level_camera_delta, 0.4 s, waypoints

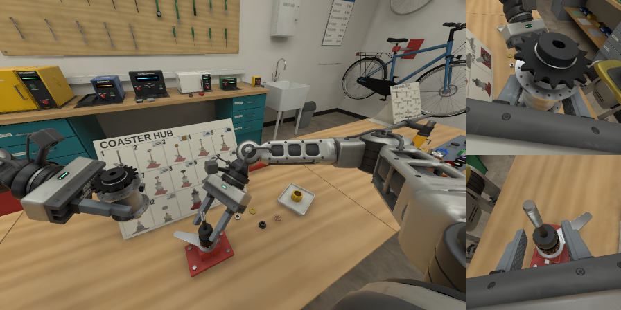R -64 354 212, -51 64 -57, -75 0 66, 50. L -197 239 204, 93 37 5, 6 0 -100, 48. Base. Camera 474, 0 56 83, 100 0 0

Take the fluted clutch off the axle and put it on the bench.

R500500500500500499468 L500499500500500500490 B499500500
